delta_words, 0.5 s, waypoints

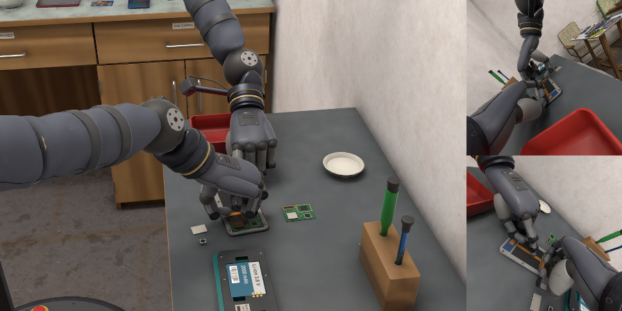R 2 604 733, 4 100 1, 96 -4 26, 5, tips 18 32 107, 18 59 109, 7 45 63, -10 43 56, -22 41 51. L 14 622 829, 3 93 -37, -8 37 93, 0, tips 32 -78 94, 29 -110 121, 5 -41 64, -10 -38 59, -22 -37 55. Base. Camera 1489, 0 56 83, 100 1 0

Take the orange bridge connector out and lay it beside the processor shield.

R right 1 up 2 close 5t501510494i503486491m500500500r500500500l501499500 L down 8 away 3 tipaway 2t500500500i498515504m500500500r500500501l500500500 B500500500
